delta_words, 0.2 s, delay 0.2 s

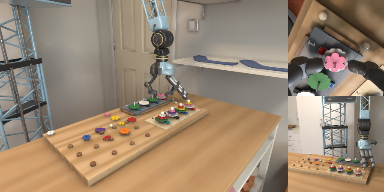R 86 318 939, 0 100 0, 97 0 -26, 40, tips 0 -33 158, 30 121 161, 0 30 160, -30 122 159. Camera 373, 0 32 95, 100 1 0

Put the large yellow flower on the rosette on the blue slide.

R left 10 up 30 near 10 cw 6 open 1t500499500i500504497m500500500r500502498
